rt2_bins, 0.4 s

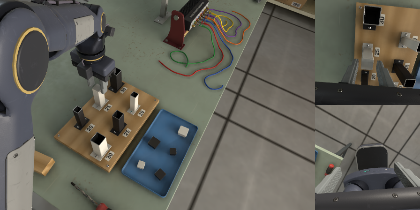R 375 41 360, 0 0 -100, 0 -100 0, 110. L 156 677 111, 0 0 -100, 83 -55 0, 37. Camera 241 248 626, 15 56 -81, 99 -9 12

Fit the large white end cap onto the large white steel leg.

0 128 128 128 128 128 128 0 160 116 151 128 128 131 127
